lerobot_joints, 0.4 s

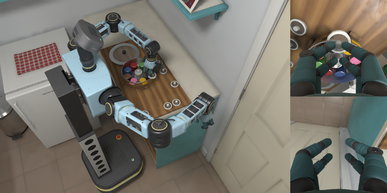R joints -24 110 13 101 -76 69 106, 455 -442 150, 11 0 -99, 0 100 0, 26, tips 19 -21 131, 19 21 131, -19 21 131, -19 -21 131. L joints 94 20 -96 99 -86 90 -76, 421 34 127, -4 10 -99, -90 -43 -1, 10, tips 19 13 131, 19 -13 131, -19 -9 129, -19 9 129. Torso joints 752. Base. Camera -129 -873 1337, 28 51 -81, 85 -53 -4
{"right_j1.pos": -23.8, "right_j2.pos": 109.6, "right_j3.pos": 13.4, "right_j4.pos": 101.1, "right_j5.pos": -76.1, "right_j6.pos": 69.3, "right_j7.pos": 105.7, "right_grip.pos": 24, "right_thumb_x.pos": 18.6, "right_thumb_y.pos": -21.2, "right_thumb_z.pos": 130.9, "right_index_x.pos": 18.6, "right_index_y.pos": 21.4, "right_index_z.pos": 131.0, "right_middle_x.pos": -18.6, "right_middle_y.pos": 21.4, "right_middle_z.pos": 131.0, "right_ring_x.pos": -18.6, "right_ring_y.pos": -21.4, "right_ring_z.pos": 131.0, "left_j1.pos": 93.9, "left_j2.pos": 20.4, "left_j3.pos": -96.4, "left_j4.pos": 98.8, "left_j5.pos": -86.1, "left_j6.pos": 90.2, "left_j7.pos": -76.2, "left_grip.pos": 9, "left_thumb_x.pos": 18.7, "left_thumb_y.pos": 12.8, "left_thumb_z.pos": 130.8, "left_index_x.pos": 18.6, "left_index_y.pos": -13.1, "left_index_z.pos": 130.9, "left_middle_x.pos": -18.6, "left_middle_y.pos": -9.0, "left_middle_z.pos": 129.2, "left_ring_x.pos": -18.6, "left_ring_y.pos": 9.0, "left_ring_z.pos": 129.2, "t1.pos": 751.9, "forward.pos": 0.0, "left.pos": 0.0, "turn_left.pos": 0.0}

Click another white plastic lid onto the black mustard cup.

{"right_j1.pos": -23.9, "right_j2.pos": 109.5, "right_j3.pos": 13.4, "right_j4.pos": 100.9, "right_j5.pos": -76.1, "right_j6.pos": 69.3, "right_j7.pos": 105.5, "right_grip.pos": 23, "right_thumb_x.pos": 18.6, "right_thumb_y.pos": -21.2, "right_thumb_z.pos": 130.3, "right_index_x.pos": 18.6, "right_index_y.pos": 21.4, "right_index_z.pos": 130.5, "right_middle_x.pos": -18.6, "right_middle_y.pos": 21.4, "right_middle_z.pos": 130.5, "right_ring_x.pos": -18.6, "right_ring_y.pos": -21.4, "right_ring_z.pos": 130.5, "left_j1.pos": 93.1, "left_j2.pos": 30.6, "left_j3.pos": -98.5, "left_j4.pos": 105.4, "left_j5.pos": -88.2, "left_j6.pos": 89.1, "left_j7.pos": -78.3, "left_grip.pos": 0, "left_thumb_x.pos": 18.7, "left_thumb_y.pos": 7.7, "left_thumb_z.pos": 128.8, "left_index_x.pos": 18.6, "left_index_y.pos": -6.3, "left_index_z.pos": 128.0, "left_middle_x.pos": -18.6, "left_middle_y.pos": -7.2, "left_middle_z.pos": 128.5, "left_ring_x.pos": -18.6, "left_ring_y.pos": 7.2, "left_ring_z.pos": 128.5, "t1.pos": 751.7, "forward.pos": 0.0, "left.pos": -0.1, "turn_left.pos": 0.0}
